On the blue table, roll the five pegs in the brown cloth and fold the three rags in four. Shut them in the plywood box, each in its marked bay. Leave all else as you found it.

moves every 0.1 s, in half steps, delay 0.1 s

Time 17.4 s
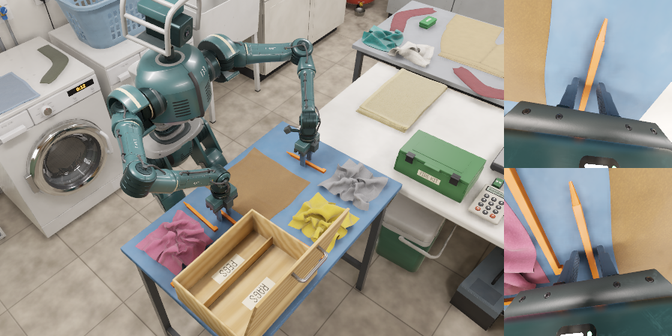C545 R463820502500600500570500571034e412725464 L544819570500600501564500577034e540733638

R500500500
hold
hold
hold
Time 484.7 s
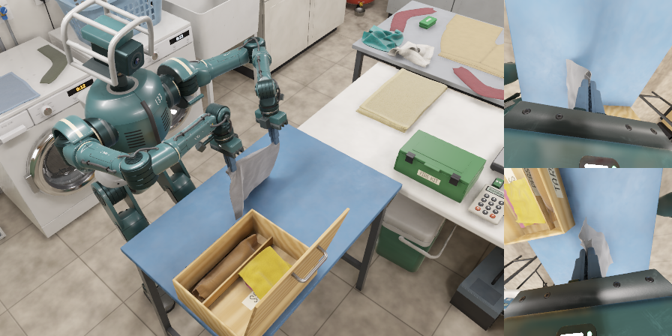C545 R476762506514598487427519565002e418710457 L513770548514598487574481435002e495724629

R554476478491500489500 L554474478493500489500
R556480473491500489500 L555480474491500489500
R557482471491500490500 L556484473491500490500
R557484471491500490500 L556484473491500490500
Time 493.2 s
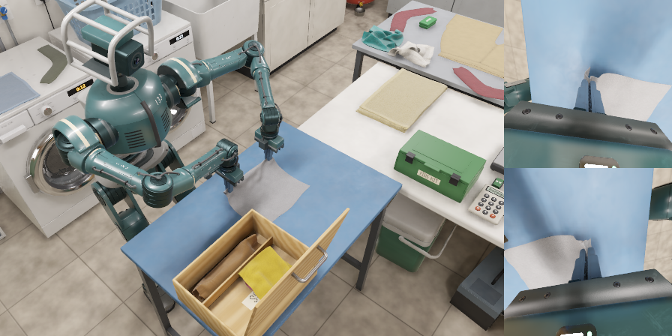C545 R468809524495600505426493566002e423738465 L505809566494600505575507434002e492730633

R475530523509500510500 L476530521511500510500
R478530520504500506500 L479528518
R482530517 L482528517
R488522511500500500500 L487522513498500499500
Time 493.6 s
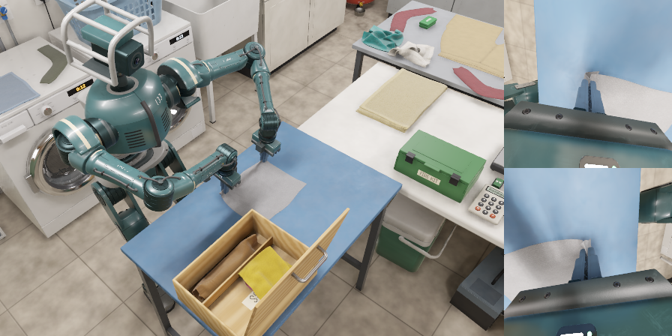C545 R463815529489599510426485566002e423744466 L500815571488599511574516434002e493732632

R492514506499500497500 L491514508
R497506503 L497506501498500499500
hold
L500500500
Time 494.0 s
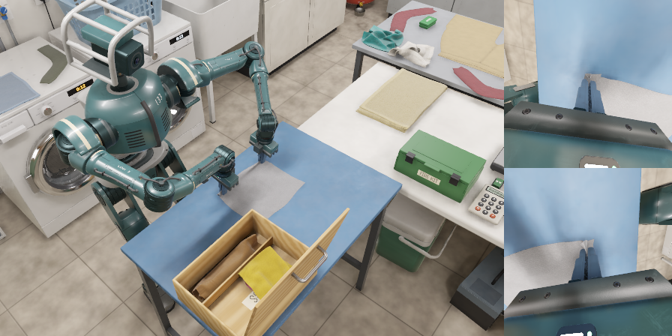C545 R461818530490599510426486566002e423745466 L499818572489599509574514434002e492732634

hold
R500500500498500499510 L500500500501500498510
R500500500498500499505 L499500502501500498505
R497500501500500500510 L497500503500500500508
R497500503 L495500502
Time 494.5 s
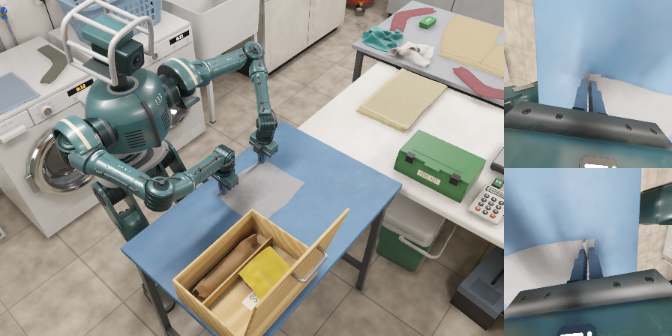C545 R461818530490599509426487566005e423745467 L498818572490599510574514434004e492732634

R496500505500500500518 L494500504500502500515
R494500506 L494500504
R494500504500500500510 L496500507500500500509
R494500504 L496500505
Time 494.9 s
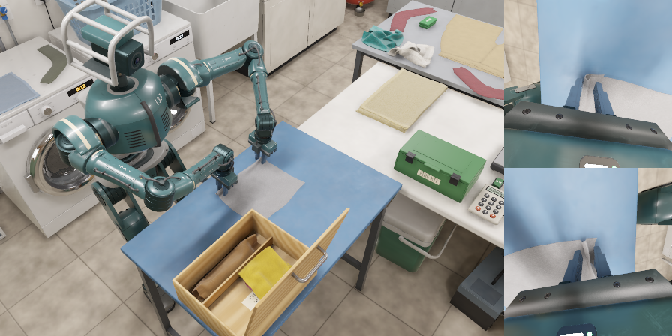C545 R460818531490599509426487566027e423745467 L497818573490599509574514434027e491732635

R496498505499500502507 L496500505500500500507
R497492503 L497494503
R497484501498500499505 L497486501499500497505
R499476497497500497500 L501476498497500497500
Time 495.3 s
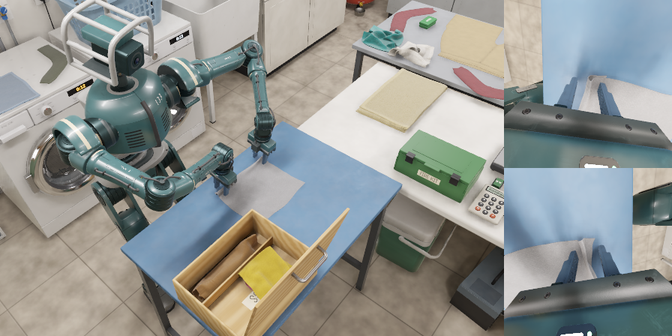C545 R459817532489599509426486566043e423745467 L497817574490599509574514434043e490731636

R502470494498500495500 L503470497497500497500
R508470488498500495500 L509468492497500497500
R513472479495500496500 L516472484496500494500
R521476469493500496500e499472489 L527476476494500494500
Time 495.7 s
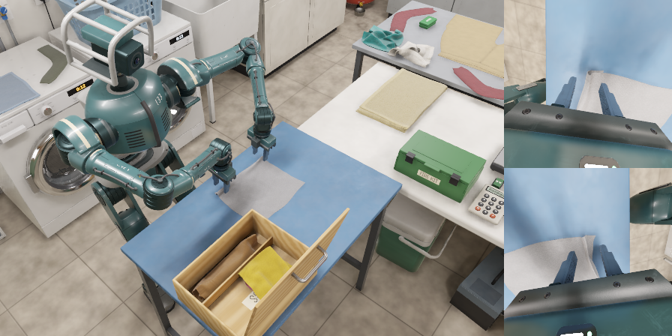C545 R460811530493600506426490566044e423742466 L498811573493600507574510434044e489730638

R526480462494500494503e498472487 L536480470494500494503
R529486459494500494500 L536486468494500494500
R528492461496500494500 L534492469496500494500
R527498463496500494500 L533498471496500494500e520498477
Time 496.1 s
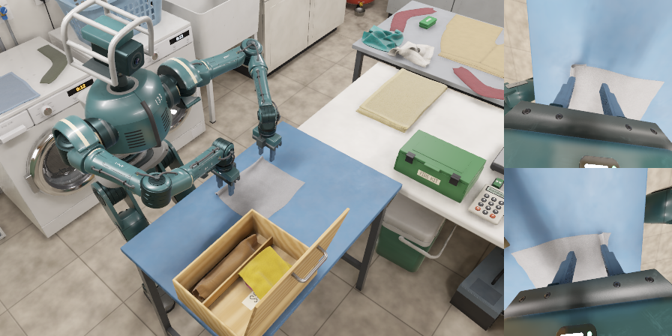C545 R466807522497600502426496567047e423737463 L505807567497600503574504433047e490730636

R527504465 L531504472
R523508470497500497500 L526506479497500497500
R517506476 L518508485
R508504488 L511504491
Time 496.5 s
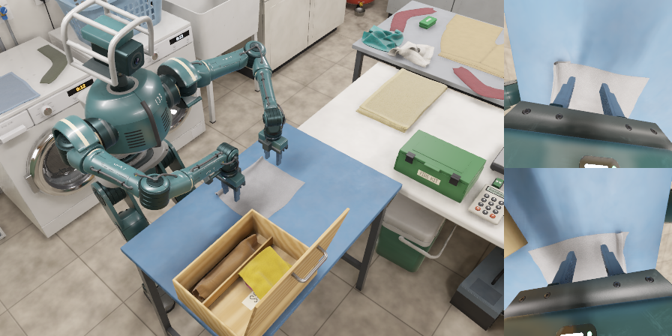C545 R471808516500600500425500567047e422736461 L511808562500600501574500433047e494730631

hold
hold
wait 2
R502514501 L497514501
R503528499 L497530503
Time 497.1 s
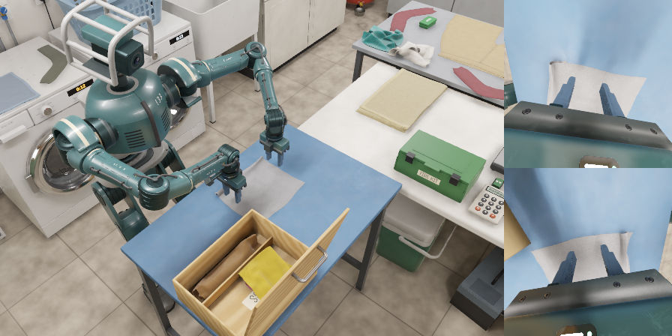C545 R471808515500600500426500567047e422737461 L511808561500600500574500433047e495730630

R503538499 L498540506498500499500
R503538497 L499538504
R503532499501498498500 L499530502
R503522499 L498522499
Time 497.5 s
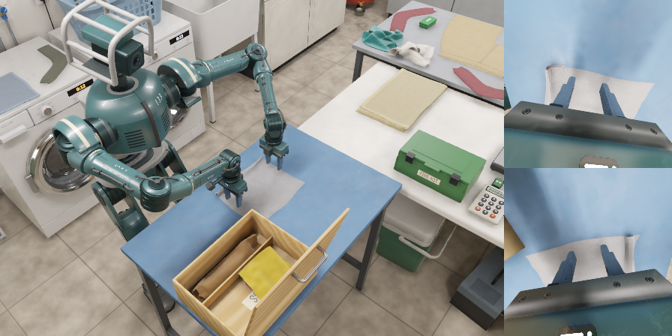C545 R472815515500600500426500567047e422741462 L511815562500600500574499433047e495732630

R501514498 L500514500
R500510500 L500512500
R499506502
hold
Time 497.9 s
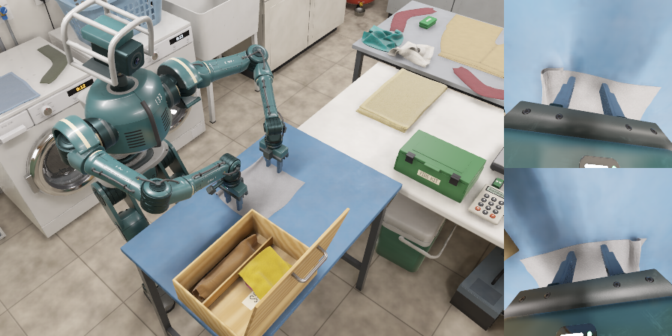C545 R472819514500600500425500566047e421743463 L511819562500600500574499433047e496733629

hold
hold
R500500500 L500502500
R500504500 L500504500
R500506500 L500506500
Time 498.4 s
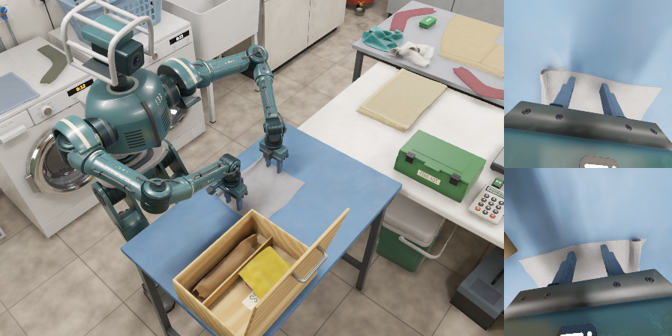C545 R472819515500600500425500566047e421743463 L511819562500600500574499433047e496733628

R500508500 L500508500
R500508500500500500497
hold
R501508498499500502495 L500508500500500500494
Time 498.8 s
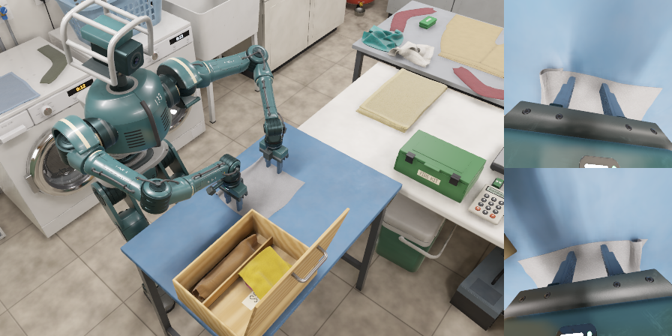C545 R472820515501600500425501566046e421743463 L511819562501600500574499433047e496733628

R501508498
L500506500
hold
R501506498500502500496 L502506501498500499497
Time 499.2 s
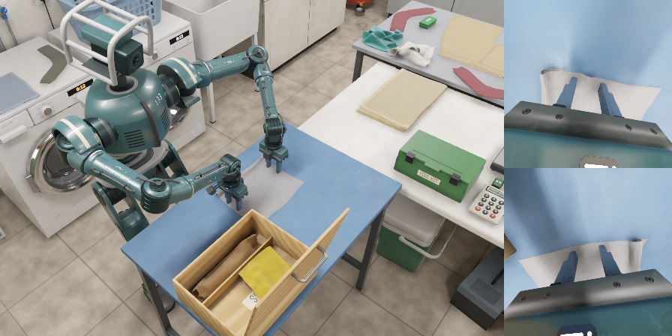C545 R472820515500600500425500566041e422743463 L511819562500600500575500433041e496733628

hold
R500506500500500500500
hold
R500508500500500500496 L500508500500500500495
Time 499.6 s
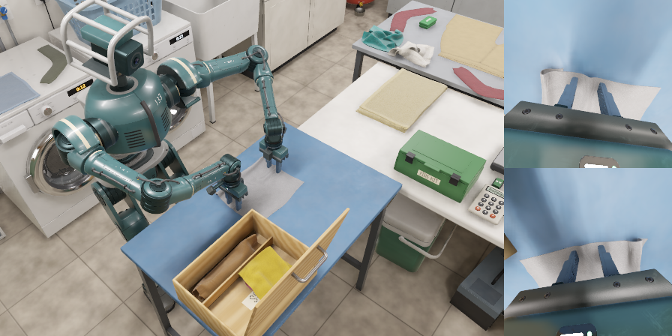C545 R472820515500600500425500566037e422743463 L511819562500600500575500433038e496733628

hold
L502506501
hold
R500506500500500500495 L502508501498500499496
hold
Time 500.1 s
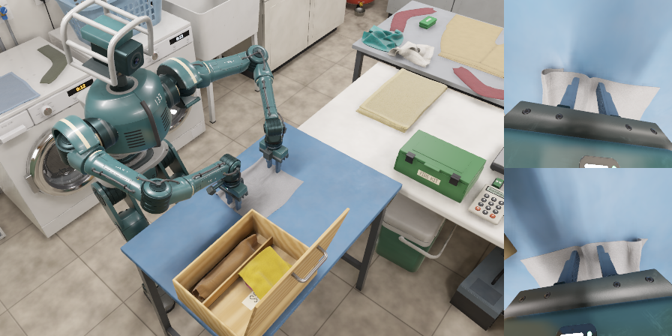C545 R472820515500600500425500566033e422743463 L511819562500600500575500433033e496733628

L500506500
R501508498 L500506500500500500500
R501508498500500500496 L500508500500500500496
hold
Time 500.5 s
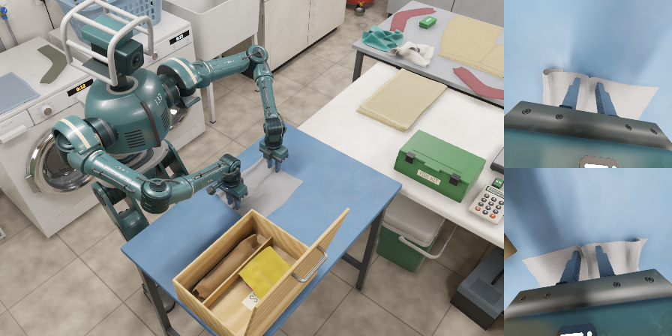C545 R472820515501600500425501566025e422743463 L511819562500600500575500433026e496733628

R498506499
hold
R500508500500500500496 L503506499500500500496
hold
hold
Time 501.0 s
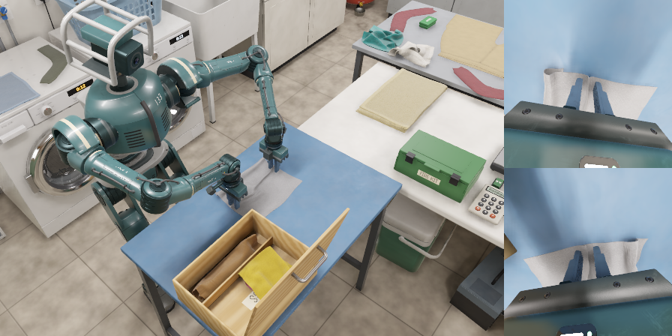C545 R472820515501600500425501566021e421743463 L511819562500600500575500434022e496733628

L500508500
R501506498499500502496 L500508500498500499496
hold
R501508498
L500506500
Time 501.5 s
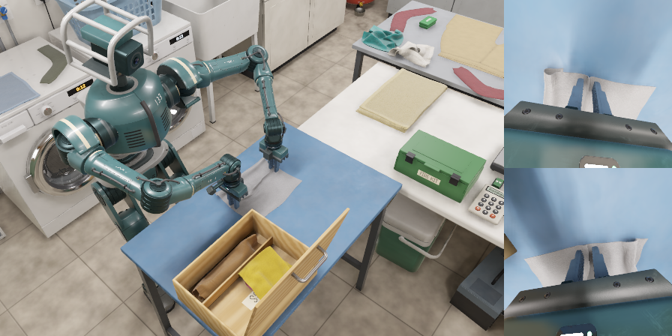C545 R472820515500600500425500566017e422743463 L511819562501600500575499434018e496733628

R500508500500500500496 L500506500500500500495
hold
L502508501
hold
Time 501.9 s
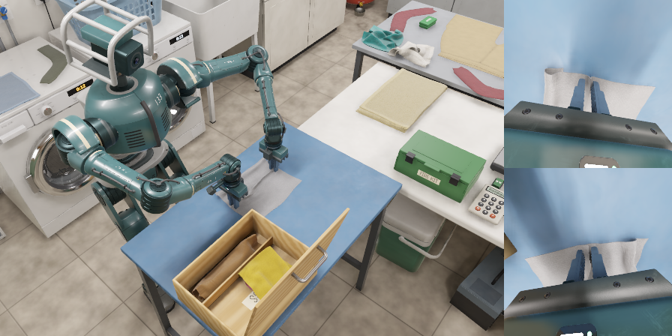C545 R472820515500600499425501566014e422743463 L511819562501600500575499434013e496733628

R500506500500500500496 L502508501500500500497
L500508500500500500497
R498508499
L500506500
R498508499502500501495 L502506501500500500495
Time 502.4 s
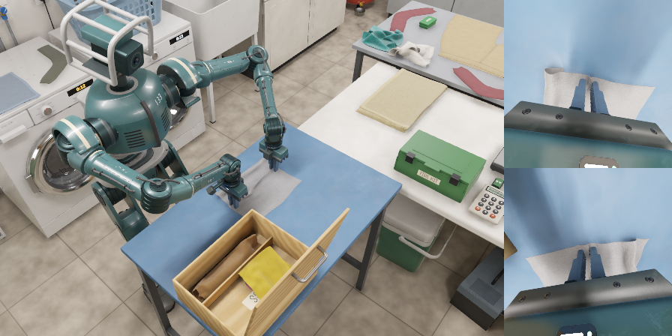C545 R472820515501600499425501566010e422743463 L511820562501600500575500434011e496733628

R498508499502500501495 L502508501500500500495
hold
hold
hold
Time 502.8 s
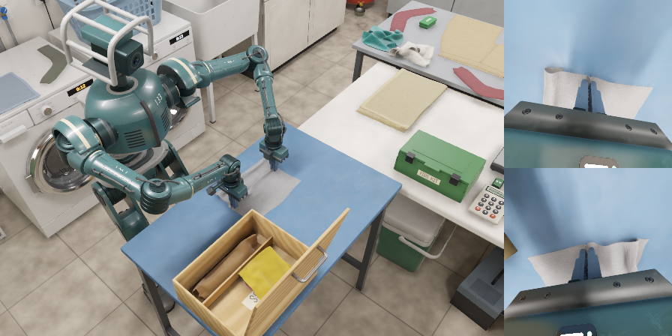C545 R472820514501600500425501566003e421743463 L511820562501600500575499434003e496733628

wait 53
R497500501499502502500 L497500501
R497492501 L497490501499502502500
R497474501 L500474500
R497458501 L500458500
R496450499499500502500 L498450499
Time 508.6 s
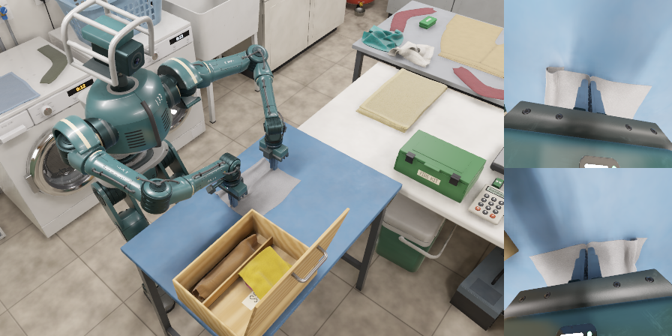C545 R472817515500600500425500567003e421742463 L511817562500600500574500433003e495732629

R496450501 L496450499
R494450498501500503500 L497450497501500503500
R490448499 L493450496
R491448495501500503500 L492448493501500503500
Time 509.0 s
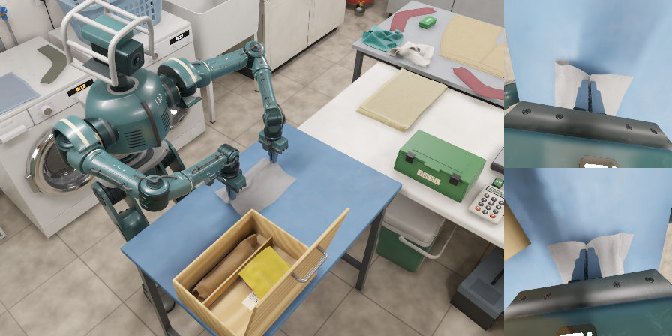C545 R471807515499600500425500567003e421737461 L510807562500600500574500433003e494730632

R489448496e496468488 L491450495503500503500
R489450494501500503500e493468485 L491450495
R487452495503500503500e494474487 L490450492
R483458494e491478484 L484456490501500503500
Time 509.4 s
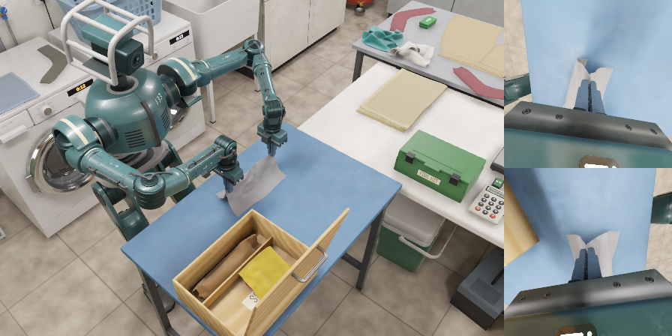C545 R469796514498600501425498567003e420731458 L509796560498600501574502433003e493728632

R476460490501500503500 L477462488503500503500
R467468485501500503500 L467470485
R462474483503502503500 L462474481503500503500
R456480481503500503500 L458478479
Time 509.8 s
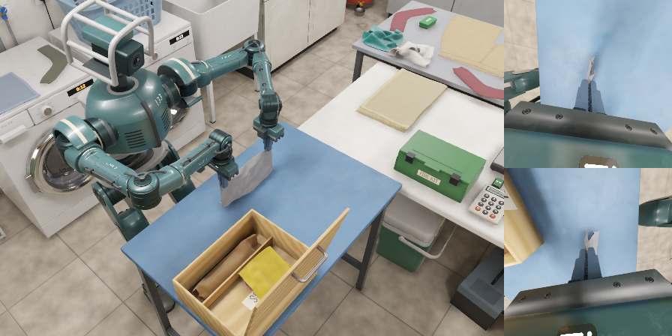C545 R464788511496600502426496567003e417727453 L504788558497600503574504433003e494728631

R456482481503500503500 L458482479503500503500
R454486480 L457488479
R454492480501500503500 L457492479501500503500
R454500480501500503500 L455498478501500503500e517494474
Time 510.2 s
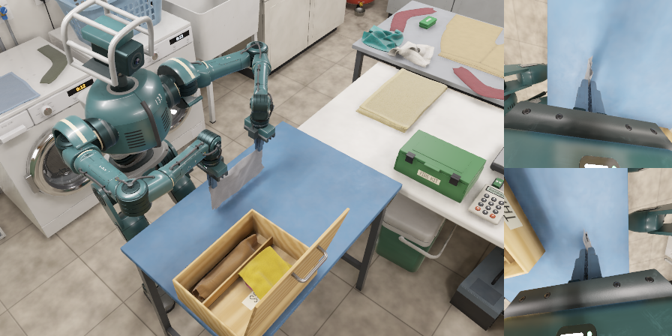C545 R455784507495600504426493567003e411725446 L495784554495600505574507433003e497727626

R457504483501500503500 L458504479501500503500
R467504486501500503500 L469504485501500503500
R480504491501500503500 L480504491
R491502497 L489502494
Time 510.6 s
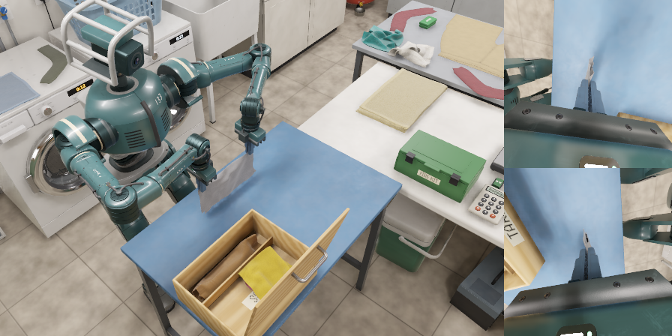C545 R446784504494600505426492567003e405726441 L487784550493600505574509433003e500727621

hold
hold
R500500500
hold
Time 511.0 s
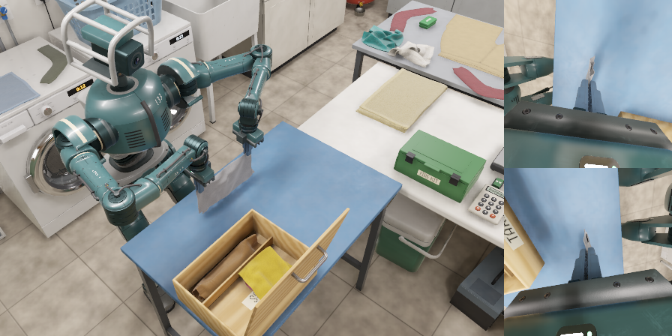C545 R445784503493600505426491567003e404726440 L486784549493600506574509433003e501727620

hold
hold
hold
hold
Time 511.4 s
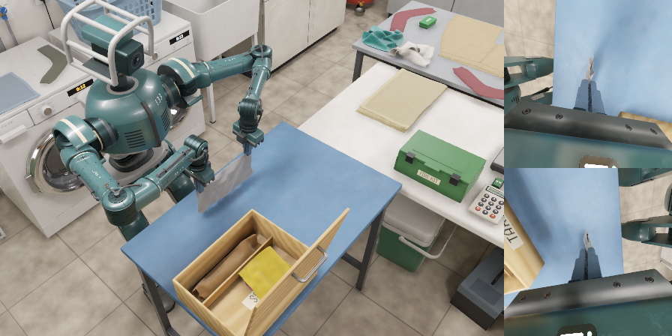C545 R445784503493600505426491567003e404726440 L486784549493600505574509433003e501727620

hold
hold
hold
R506500496 L506500496
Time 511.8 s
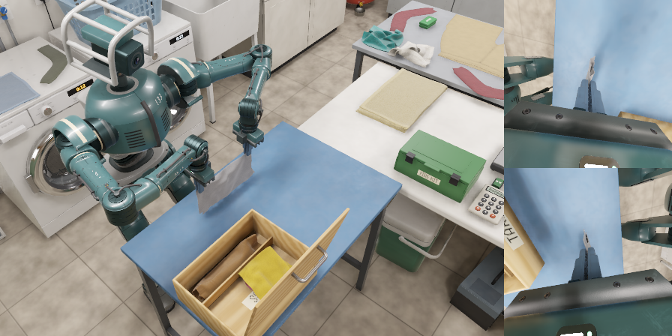C545 R445784503493600505426491567003e404726440 L486784549493600505574509434003e501727620

R512500489499500497500 L511498491499500497500
R519498481496500494500 L519496481496500494500
R526496473494500494500 L528496474494500492500
R532496469492500493500 L532496469492500491500
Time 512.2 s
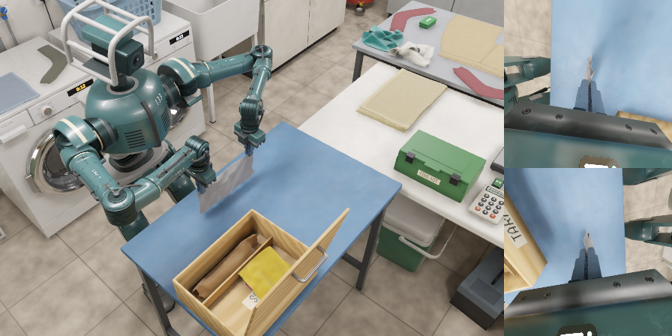C545 R447784501495600504426493567003e404726440 L488784547495600504574507433003e501727619

R534498467492498491500 L534496469492500491500
R534498467492498491500 L534496469492500493500
R534498469492500491500 L534498469492500491500
R536500468492500491500e500492500 L534500467492500491500
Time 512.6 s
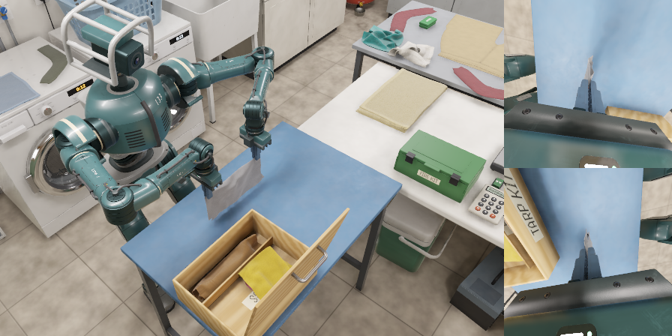C545 R454783495500600499425501566003e404724439 L495783541501600499575499433003e503727616

R536504470494500492500e500492500 L534502467492500491500
R536504468492500491500 L534504467494500494500
R534506469492500491500 L534506469494500494500
R531508471494500494500 L531508471494500494500
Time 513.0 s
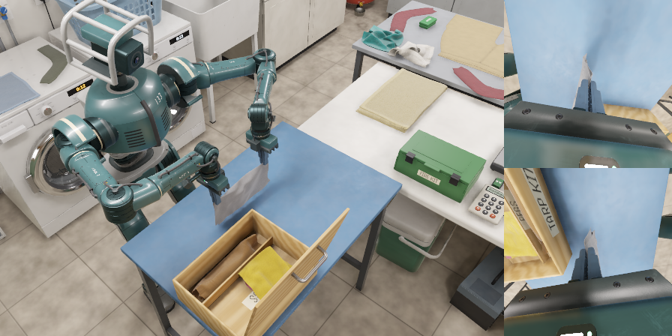C545 R462784488506600494426509566003e404723440 L502783534506600495574492433003e504727612

R527512476496500494500 L527512476494500494500
R518514483 L518512483
R511512491 L511510491
L504506495
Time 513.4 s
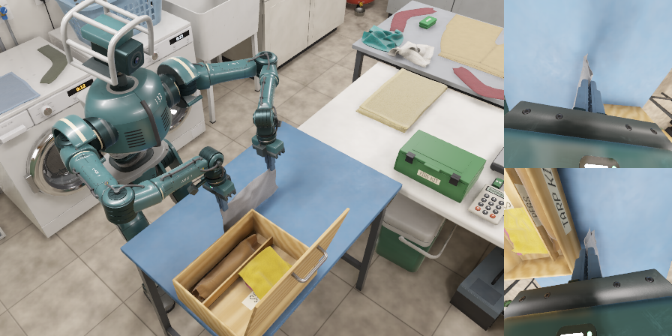C545 R467786483510599491426514566003e405724440 L508786529510599491574486434003e505728609

hold
R500500500
hold
hold
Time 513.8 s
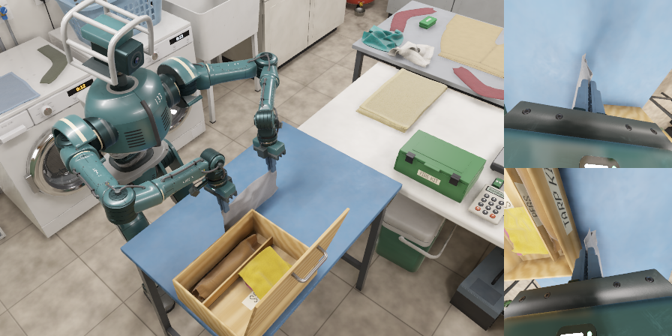C545 R468787483510599491426514566003e405725440 L509786528510599491574486434003e505729608

hold
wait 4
R497502503 L499504504
R492506506 L496508507
R488514511 L488512511
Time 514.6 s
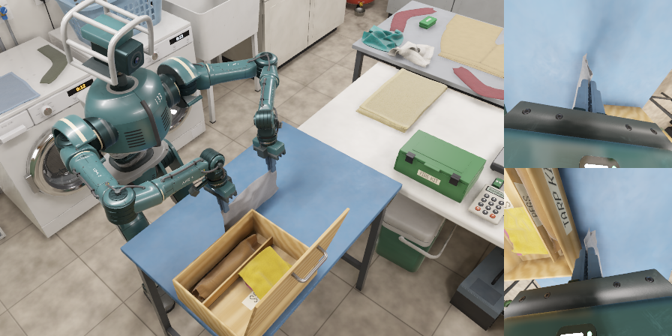C545 R468787483510599491426514566003e405725440 L508787529510599491574486434003e505729609

R483518513500502500500 L482516515501500498500
R479518518 L479520518
R478516520 L478518520
R478516522 L478516522
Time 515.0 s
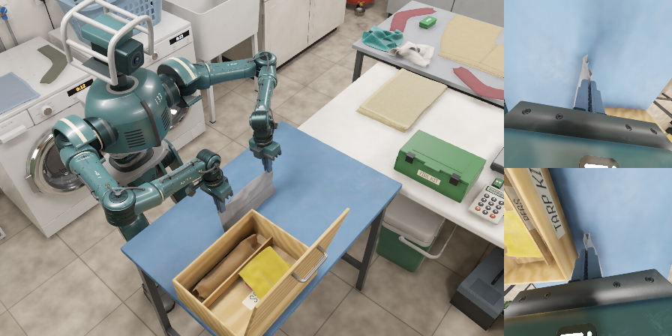C545 R464790486510599491426514566003e404726440 L505790532511599491574486434003e504730611

R476516521 L476516521
R476518521 L478518522
R476520519e500504500 L478520520
R479520518 L478520520
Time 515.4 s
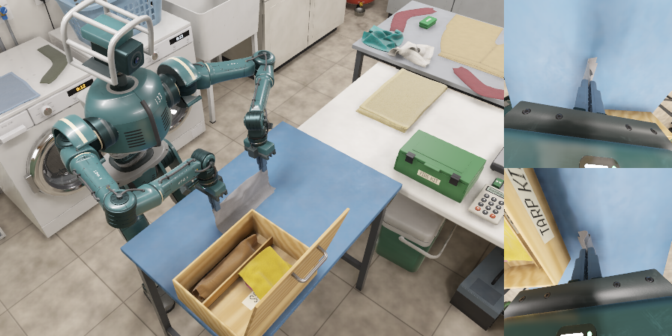C545 R459794491510599491426514566003e404728440 L500794536511599491574486434003e503731615

R481520519 L478522520
R478522520501500503500 L479522518501500503500
R479524518 L482524517
R482524517501500503500 L482526517501500503500
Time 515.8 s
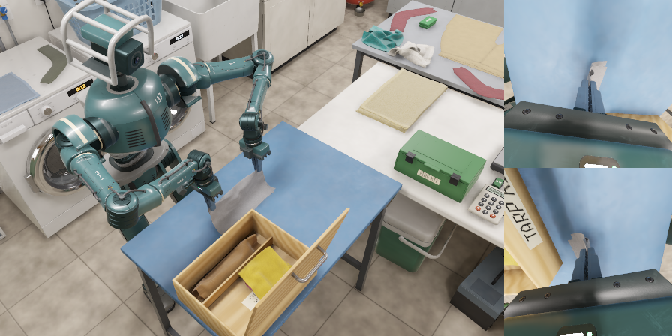C545 R455798494510599491426513566003e405730440 L495798540510599491574487434003e501732618

R481526519503500503500 L481526519503500503500
R481526519503500503500 L481526519
R482524517503500503500 L482524517503500503500e498502506
R482524517503500503500 L482526517503500503500e499498502
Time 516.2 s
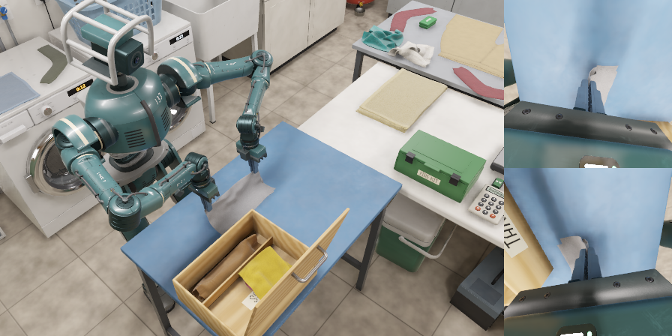C545 R451804498508599493426511567003e405734441 L492804544508599493574489434003e500733620

R480526516503500503500 L482526517503500503500e499502504
R482528515503500503500 L482528515503500503500
R482528515504500506500 L482528515504500506500
R485528514504500506500e502512505 L484530516504500506500
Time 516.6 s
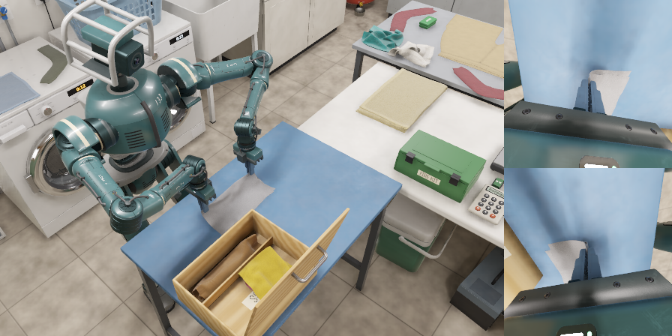C545 R447809501505600495426507567003e405738441 L488809547506600495574493433003e500734621

R485528514505500504500 L485530514505500504500
R487528514505500504500 L487530513505500504500
R487528513504500506500 L488528511504500506500
R491522508 L491522508
